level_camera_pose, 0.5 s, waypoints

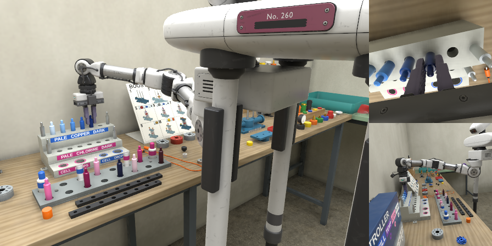R -395 306 1088, 0 100 -1, 77 0 64, 17. Base. Camera 1292, 0 28 96, 100 0 0
R401577522500600499577500564017 B500500500

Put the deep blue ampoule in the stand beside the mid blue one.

R401577522500600499577500564032
